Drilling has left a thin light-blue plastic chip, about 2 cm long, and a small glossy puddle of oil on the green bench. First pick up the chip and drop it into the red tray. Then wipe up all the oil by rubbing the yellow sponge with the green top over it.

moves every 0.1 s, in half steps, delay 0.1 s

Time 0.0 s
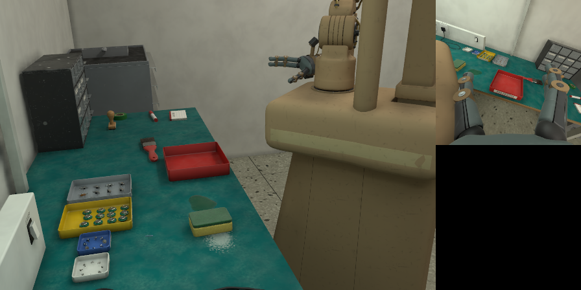C521 R547559561407507464464469588106t500437622i510562623m490562623e596503572

R498500502
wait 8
R496500500
R482500495500498498500t500506500i500494500m500494500
R461500489500496494500t500512500i500489500m500489500
R434498477499490488500t500511500i500489500m500489500
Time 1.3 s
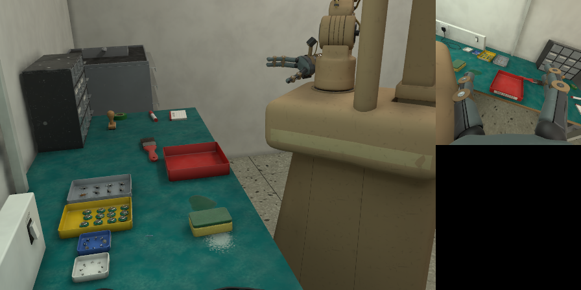C521 R546559561407508464463469588106t500438623i510561623m490561623e595502573

R413498468501488484500t500510499i500490499m500490499
R405498459501486482500t500507500i500490499m500490499
R404498453500484480500t500506499i500489495m500489495
R410498449502484480500t500505500i500488491m500488491
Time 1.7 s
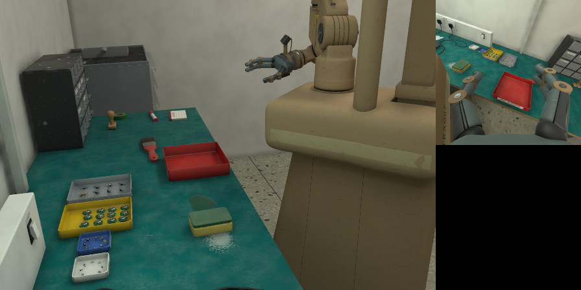C521 R526559552414520454450475583078t500452622i510545623m490545623e578496572

R413498442502484478500t500506497i500487487m500487487
R417498438502486476500t500507494i500489490m500489490
R421498434502486476500t500508491i500490494m500490494
R424500429504488476500t500510489i500490498m500490498
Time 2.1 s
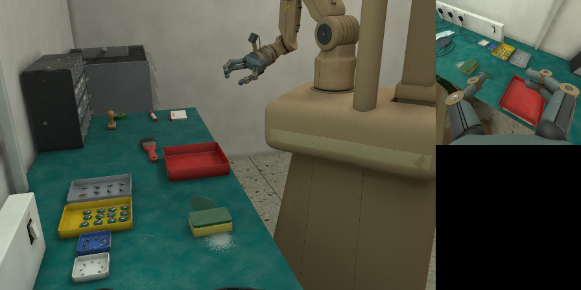C521 R507559539425536444436484575054t500460619i510529610m490529610e558488561

R428500425504490476500t500510491i500489499m500489499
R434498421504492476500t500508495i500489500m500489500
R438498416504494476500t500507498i500495500m500495500
R443498414502498476500t500506500i500496500m500496500
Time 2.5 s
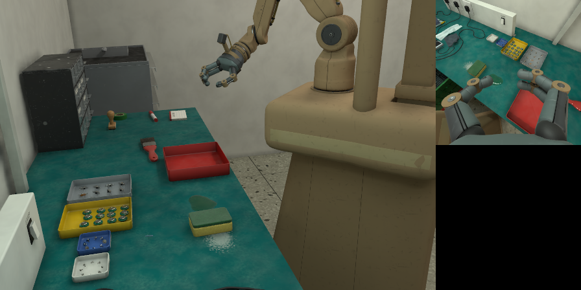C521 R493559523437550440429493570034t500471609i510519609m490519609e548483544

R447498412502500478500t500508500
R451500409502502478500
R455500407502504478500t500506500
R461500405500504478500t500505500
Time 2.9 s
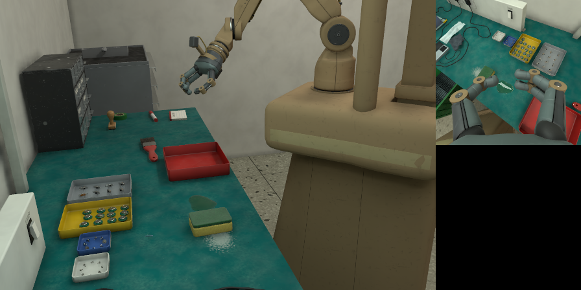C521 R480560500449564442428506569021t500479609i510515609m490515609e543483531

R465500402500504478500t500502500
R467502404501506482500t500502498i500497499m500497499
R471502404499506484500t500502500i500499500m500499500
R475500404499504486500t500503499i500498499m500498499
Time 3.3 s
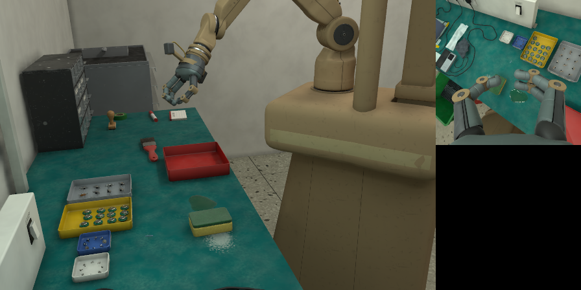C521 R472561478458572444432517572016t500483608i510514609m490514609e538487519

R477500409499504490500t500501500i500501500m500501500
R485500429
R491500455
R494498478498500500500
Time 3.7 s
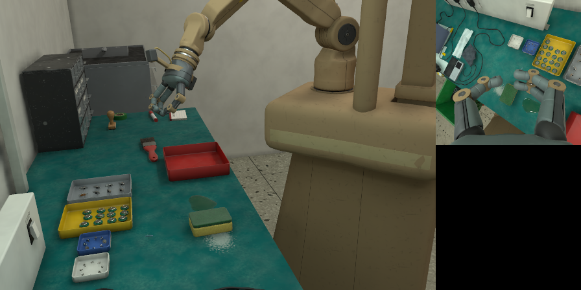C521 R468562461462575445435521573015t500485608i510514609m490514609e534493509

hold
hold
hold
hold
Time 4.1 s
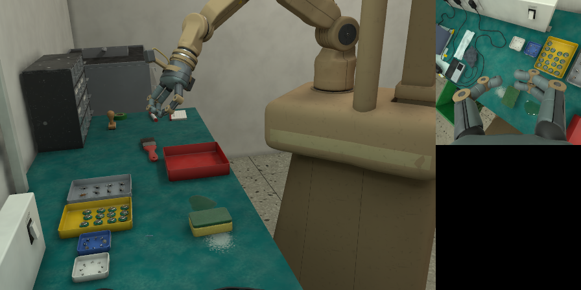C521 R467561459462574445435521573015t500484608i510514609m490514609e533495508

hold
R500500506
hold
hold
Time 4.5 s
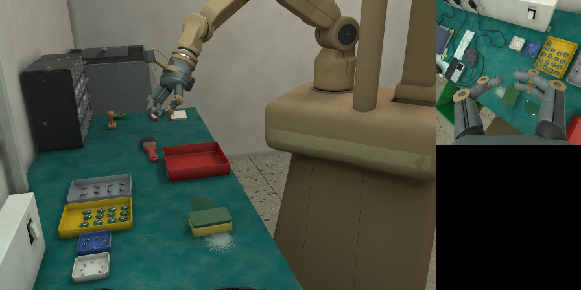C521 R467562459462574445435521573015t500484608i510514609m490514609e533495508

hold
R502502502
R502510502e500512498
R500518502e500522498
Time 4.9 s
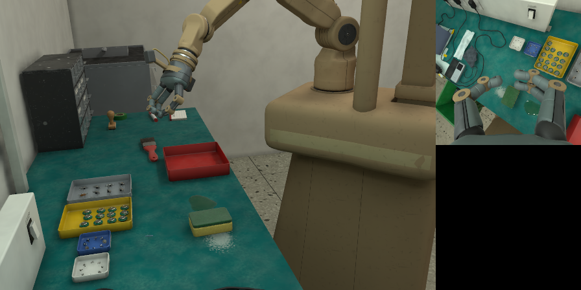C521 R468562459462574445435521573015t500484608i510514609m490514609e533495508

R500528504e500532500
R500538504e500540500
R500546502e498546498
R500552502e496548496
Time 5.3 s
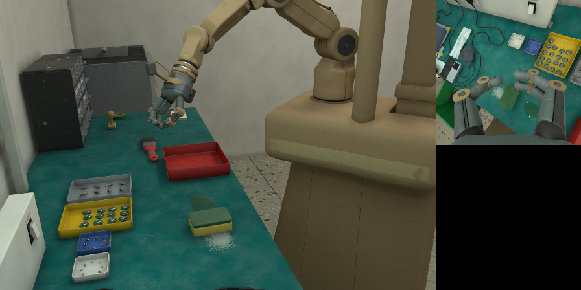C521 R467570459462574445435521573015t500484608i510514609m490514609e533501508

R500548504e498544498
R502540504e500540498
R502538502e500540498
R500536502e500540498
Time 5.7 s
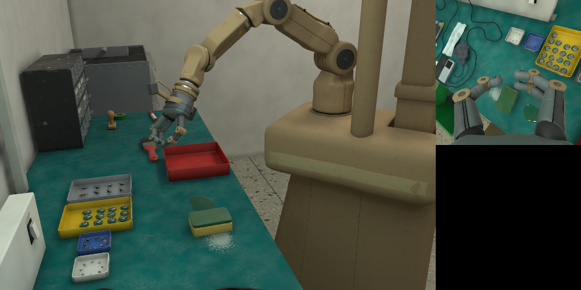C521 R467580459462574445435521573015t500484608i510514609m490514609e533511508

R500538502e500540498
R500538502e500540498
R500536502e500540500
R502538504e500540500
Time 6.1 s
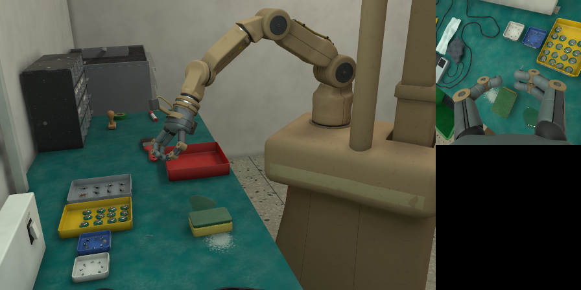C521 R467588459462574445435521573015t500484608i510514609m490514609e533520507

R502540504e500542500
R500540502e500544498
R500540502e498544498
R500540502e500542498
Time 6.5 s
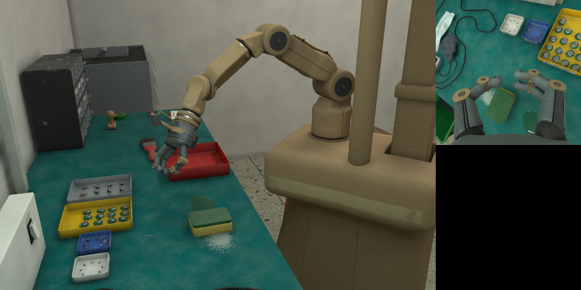C521 R467598459462574445435521573015t500484608i510514609m490514609e533529508

R500540502e498542498
R500538502e500540498
R500536502e500540500
R502538502e500540500
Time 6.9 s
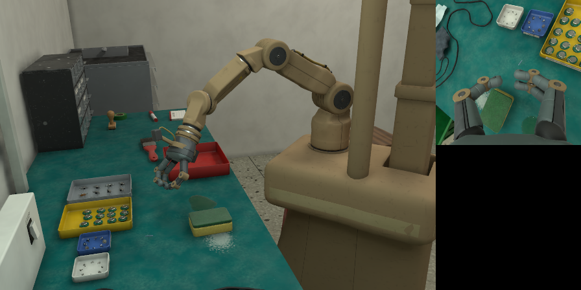C521 R467607459462574445435521573015t500484608i510514609m490514609e533538507

R502540502e500540500
R500536502e500540500
R500528504e502536500
R500516504e502526500
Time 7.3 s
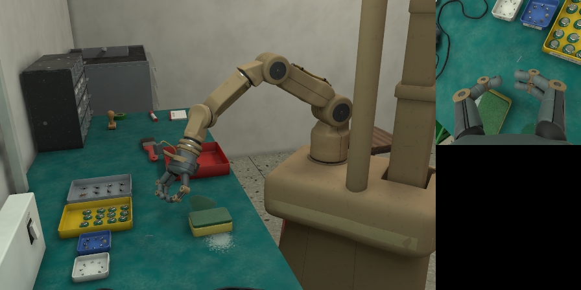C521 R467615459462574445435521573015t500484608i510514609m490514609e533547507

R500506502
hold
hold
hold
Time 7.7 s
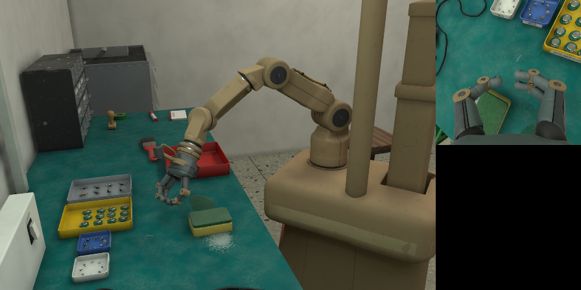C521 R467616459462574445435521573015t500484608i510514609m490514609e534550508

R494504494498500502500
R485510485496498504500
R474514472495494508500
R465518461493492513500
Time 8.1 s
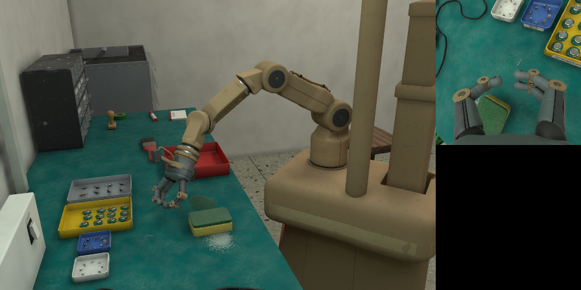C521 R466617457461573444434521572015t500484608i510514609m490514609e532552507

R463522457491492513500
R463524459491494513500
R467526466
R476528476
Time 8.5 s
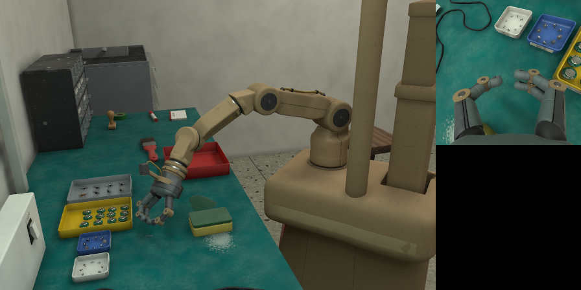C521 R457623447459566437428519567015t500484608i510514609m490514609e527565503

R487534487498500502500
R496536496
R500524502
R502512504500500500500
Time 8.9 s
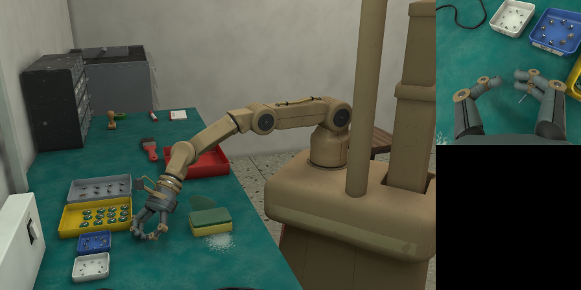C521 R454629444458565437428519567015t500484608i510514609m490514609e525578501

R505506510504500496500
R509504515505500492500
R509504517505500490500m500501501
R507504519503500492500
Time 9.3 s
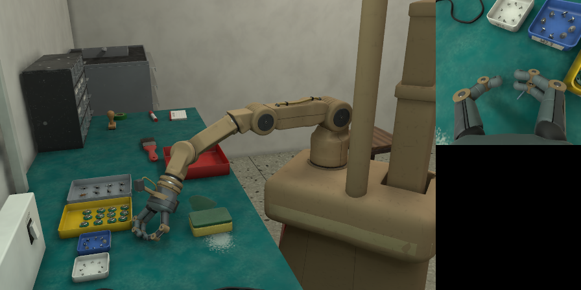C521 R455631445460568438428519567015t500484608i510514609m490513608e525578501

R511504519502494496500
R515504517502486496500m500503502
R517504515502482496500
R517504513500482498500m500504502
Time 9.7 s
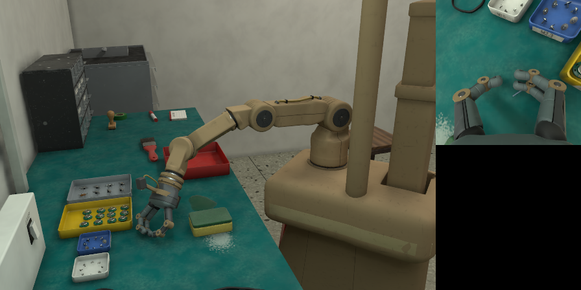C521 R458631449467571438424520562015t500484608i510514609m490513608e524576503

R519504513498482498500
R519504515498482498500
R517504515500482498500m500503502
R515504515500482498500m500503502
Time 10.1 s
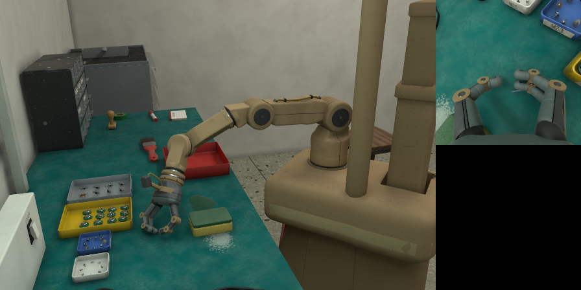C521 R461631451476571434417520551015t500484608i510514609m490514609e523576505

hold
R504504506
hold
Rm500503502
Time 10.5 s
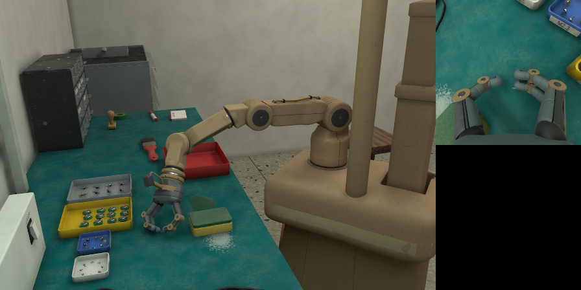C521 R463631452480571432414520546016t500484608i510514609m490515609e523577507

R504504502
R506504498498500500500
R507504491
R509504489
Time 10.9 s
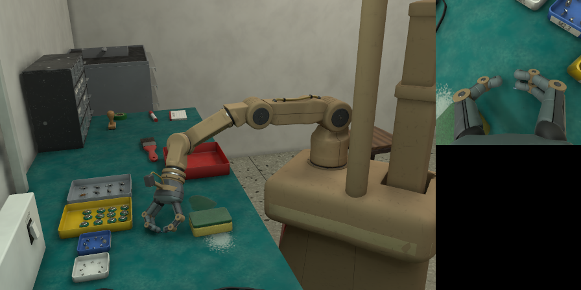C521 R463631452480571432413519546016t500484608i510514609m490516609e523576507

R512504493500498498500m500501502
R514504501498490498500
R517506509498482498500m500500502
R515506513500482498500m500499502
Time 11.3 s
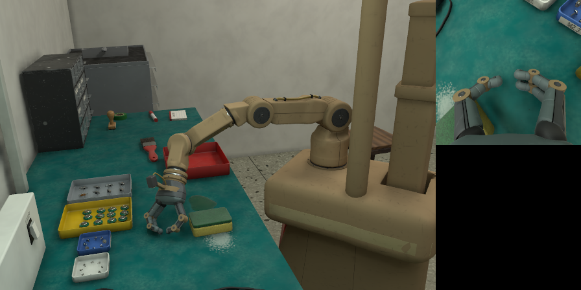C521 R465631451483570431411520541017t500484608i510514609m490517609e523575506

R513506515500484498500
R511504515502490498500m500500502
R511506515506498496500
R509506515510500493500
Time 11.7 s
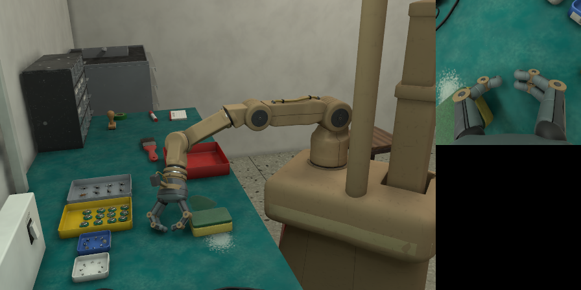C521 R467631453490571431408520533015t500484608i510514609m490514610e523577508

R509504517510500493500
R509504515508500493500
R509504515508502493500m500503501
R507506514511510491500
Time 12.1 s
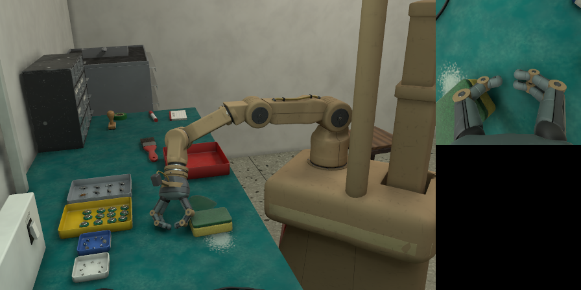C521 R469631456493576436409521535015t500484608i510514609m490513609e523575508

R505504512513518489500m500504501
R505504510513522489500
R505504510511524491500m500505502
R505504512511524489500
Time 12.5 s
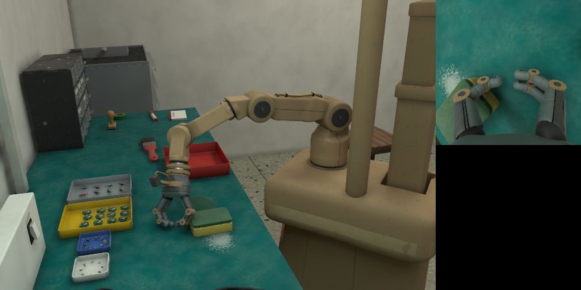C521 R470631458491583444416523549015t500484608i510514609m490514609e524571507

R505504512511524487500
R505504510511522487500
R505506510511522487500
R507506510511524487500
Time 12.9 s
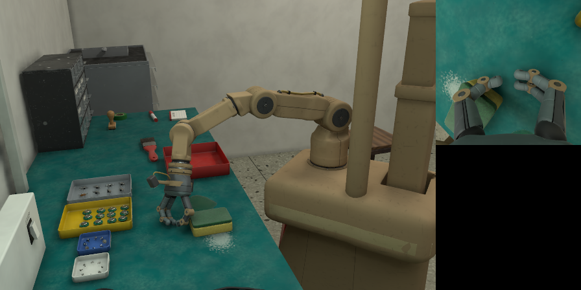C521 R470632460489587452426525563015t500484608i510514609m490514609e525568505

R507506510509524487500
R507504510509524485500m500504503
R507504510509522485500
R511506509507514487500m500504503
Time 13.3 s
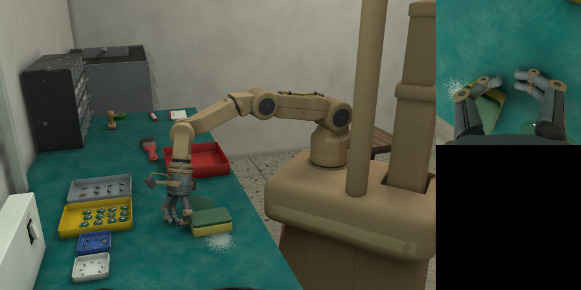C521 R472632462490592462443526578016t500484608i510514609m490515609e526568504

R513504509505504490500
R511498507
R506494506
R504490506500502498500
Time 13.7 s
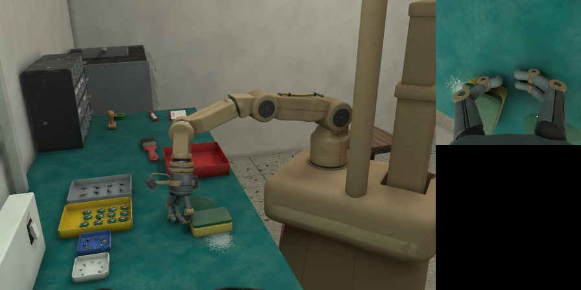C521 R474632463494594466447526581016t500484608i510514609m490516610e526570503

R502486504500506498500m500501500
R500486502500518496500m500498498
R500488504502530494500m500497498
R502488504502534494500m500497498
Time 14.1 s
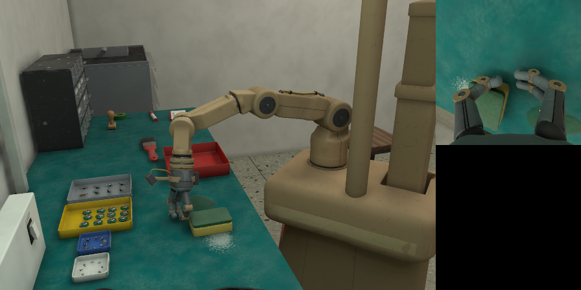C521 R474629463493594467456527586017t500484608i510514609m490517610e526567503

R502490504502534494500
R502490504502536494500
R502492506502536494500
R502492506502534494500
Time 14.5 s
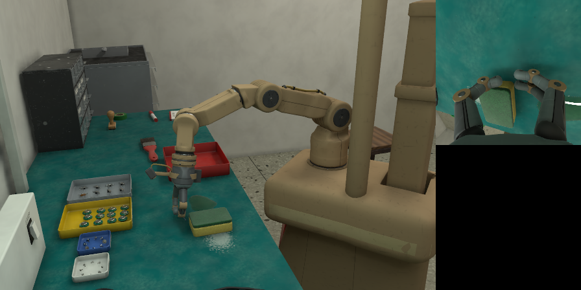C521 R474627464489595470483528595016t500484608i510514609m490515609e528563503

R500492506502534494500
R502494506502536494500
R502494506502536494500
R500494506504534494500
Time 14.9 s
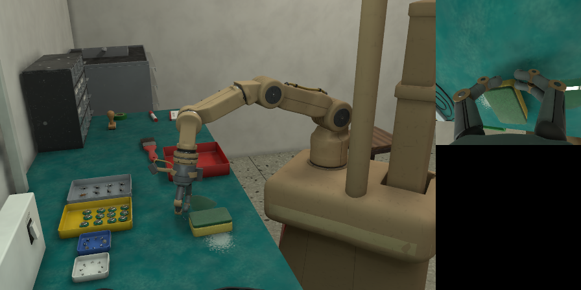C521 R474625465486596475511527596016t500484608i510514609m490515609e529561502

R501494508504534494500
R503494508502536494500
R503496508502536494500
R503496508502534494500
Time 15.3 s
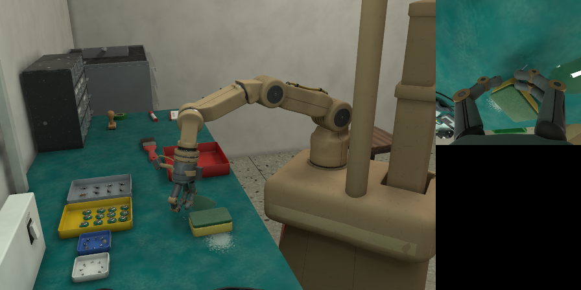C521 R474624466484597481537524590016t500484608i510514609m490515609e530560501

R503496508502534494500
R501496508502536494500
R503496510502536494500
R503496510502534494500
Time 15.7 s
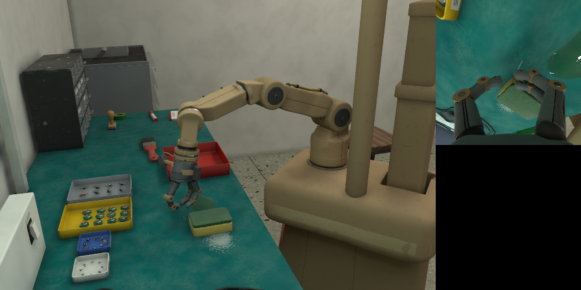C521 R474623468485598486562520576016t500484608i510514609m490515609e530561500

R503496510502534494500
R501498512502534494500
R501498512502532494500
R503498510502526496500
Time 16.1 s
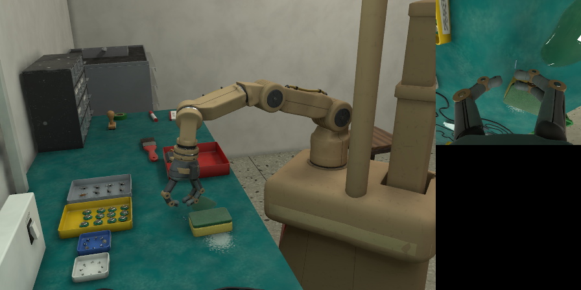C521 R474623470486599491580516557016t500484608i510514609m490515609e530562500

R503500508502516496500
R502498506500508498500
hold
hold
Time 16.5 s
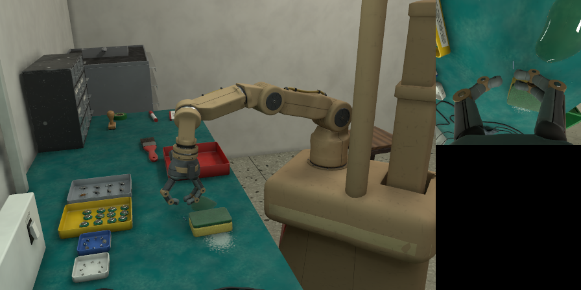C521 R475622471488599493587514548016t500484608i510514609m490515609e529564499

R500500502
hold
hold
R504508502
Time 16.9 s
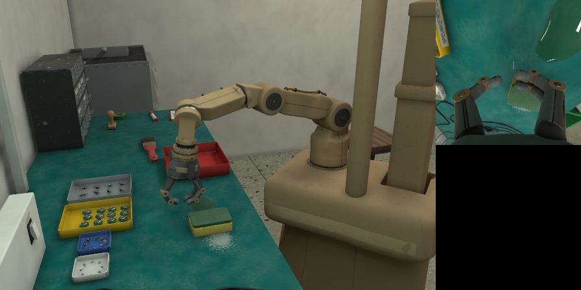C521 R474622471488599493587514548016t500484608i510514609m490515609e529564499

R506520502
R506532502502500498500
R504540502502500496500
R502538502
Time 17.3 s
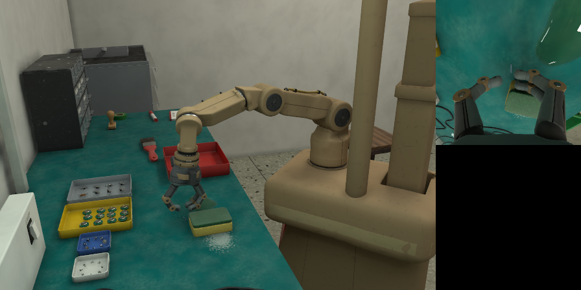C521 R475628471489599494587513548016t500484608i510514609m490515609e529565499

R502532504
R502520504
R502508502
hold
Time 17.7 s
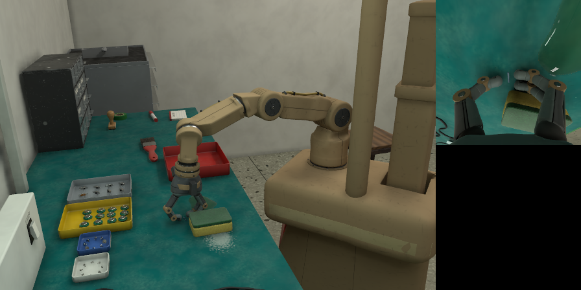C521 R476634471489599494587512548015t500484608i510514608m490514608e528568499

R500504500i500501501
Rm500501502
Ri500501502
Rt500502501i500499502m500499502
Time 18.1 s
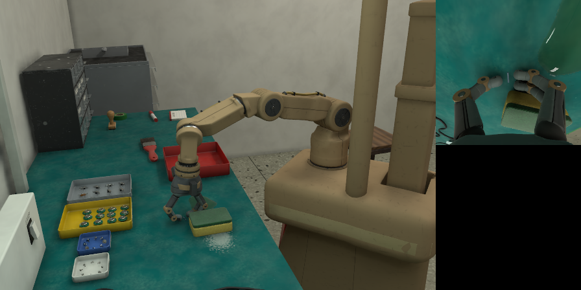C521 R476634471489599494587512548015t500484608i510514608m490514608e528568499

Rt500505500i500496501m500496501
Rt500505500
Rt500504500i500496501m500496501
R498504502t500503500i500496501m500496501
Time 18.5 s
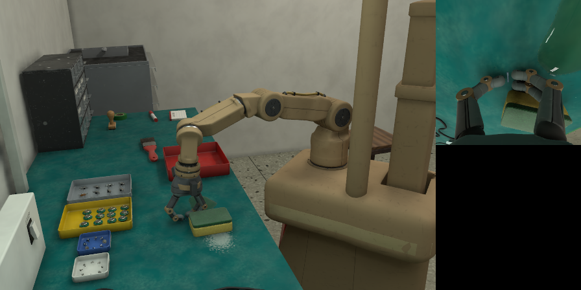C521 R476634471490599494587512548007t500489608i510510608m490511608e528568499

Rt500503500i500496501m500496501
Rt500503500i500496501m500496501
Rt500504500i500496501m500496501
R500502502t500504500i500496501m500496501
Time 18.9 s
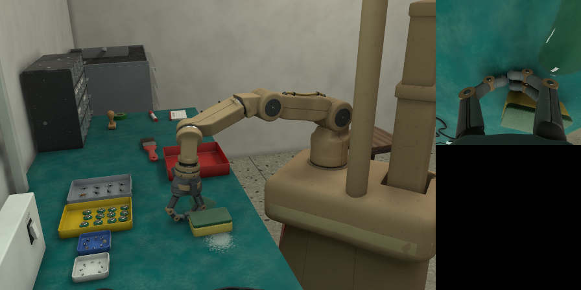C521 R476634471489599494587512548000t500491608i510506608m490506608e528568499

R500494502t500500499i500501501m500501501
R500488502t500501498i500499499m500499499
R500482502t500502498i500498498m500499498
R500478502t500503498m500498498
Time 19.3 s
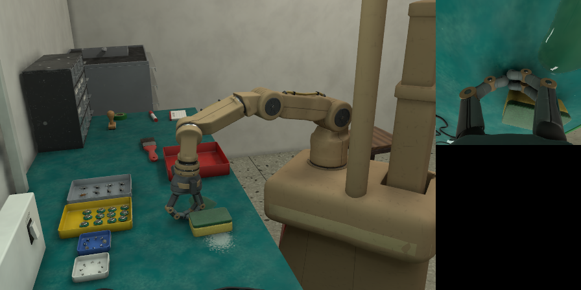C521 R476632471489599494587512548000t500493608i510505609m490505609e528567499

R500474502m500498499
R502474504
R502484504
hold
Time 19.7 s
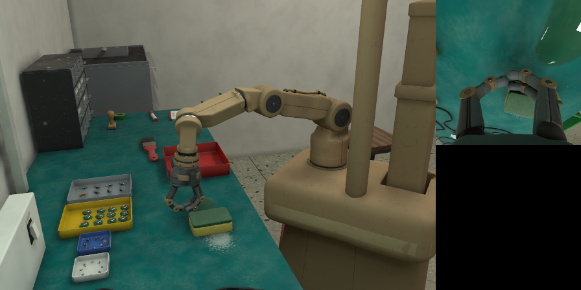C521 R476627471489599494587512548000t500493608i510505609m490505609e529565499

hold
R502494504500502500500
R503488508
R502474520500498502500
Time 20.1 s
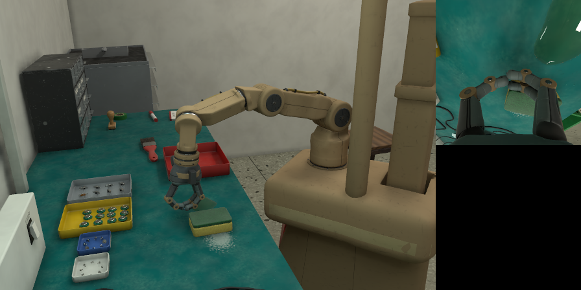C521 R476626471489599495587512548000t500493608i510505609m490505609e529565499

R505462534500492506500
R508454550501484510500
R509452564501478514500
R508460574501474518500
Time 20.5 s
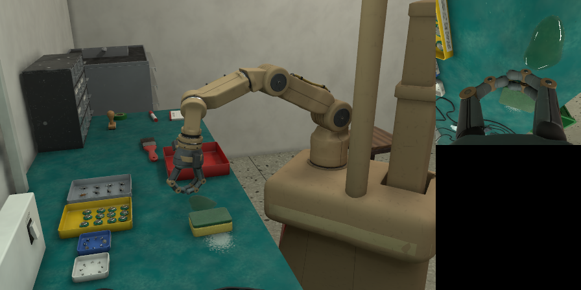C521 R476617479484598493582517555000t500493608i510505609m490505609e533553504

R508470580504472522500
R510478579506474524500
R510486575508476525500
R510490573510478527500
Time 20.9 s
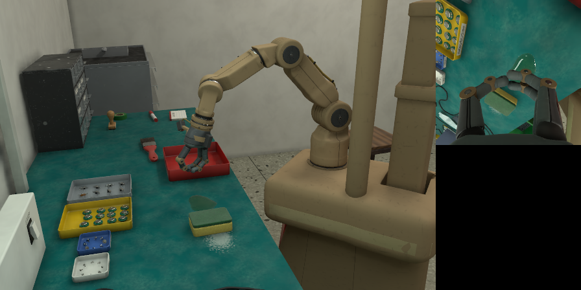C521 R478611496468594491565529570000t500493608i510505609m490505609e543538514

R510494573512480527500
R508498574516480527500
R508500574518482527500
R508502574520486527500
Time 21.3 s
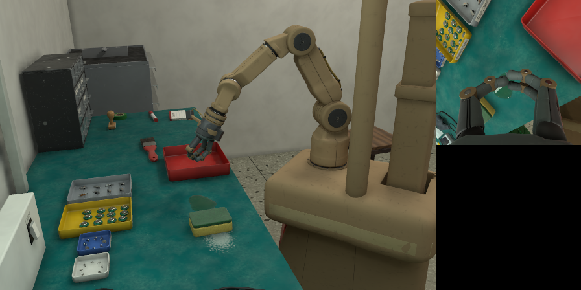C521 R480610510452588493548533581000t500493608i510505609m490505609e552532521

R506504576524488524500
R504510578528490522500
R502516582530492520500
R501522588533494518500
